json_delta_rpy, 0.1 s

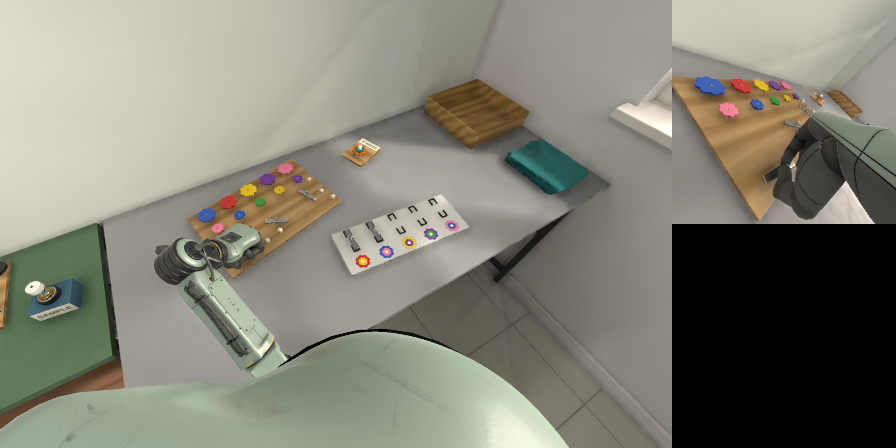R 369 419 27, 8 0 -100, 100 -4 8, 0, tips 22 45 128, 25 65 130, 8 53 83, -13 48 74. Base. Head 24 54. Camera 97 30 740, 54 24 -81, 41 -91 0

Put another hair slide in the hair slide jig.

{"arm": {"position": {"x": 4.4, "y": -4.7, "z": 6.1}, "rotation": {"roll": -0.2, "pitch": -0.1, "yaw": 0.5}}}
